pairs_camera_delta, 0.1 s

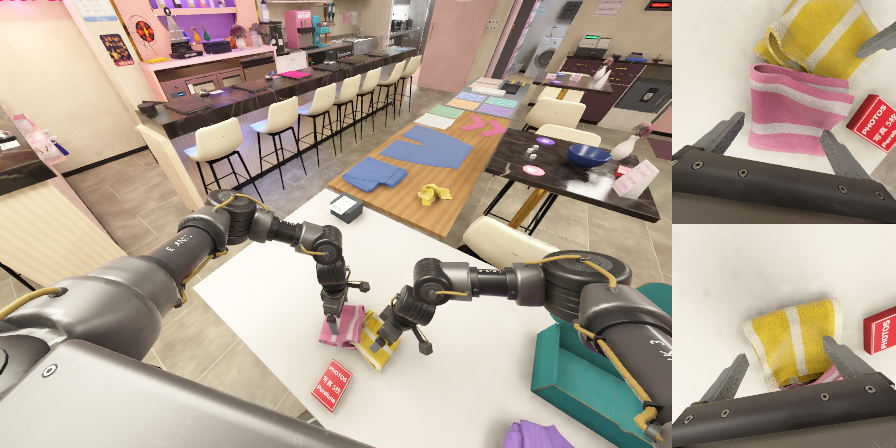R 146 330 673, -19 68 71, -68 44 -59, 103. L 13 287 715, 12 80 59, -27 60 -75, 105. Base. Head 15 45. Camera 754, 0 -71 -71

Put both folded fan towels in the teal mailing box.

R: position x=-1 y=+11 z=+10 rotation rx=+0.2 ry=+0.0 rz=+0.0 | L: position x=+0 y=+11 z=+11 rotation rx=+0.2 ry=+0.1 rz=-0.2 | base forward=+0 left=+0 turn_left=+0.0
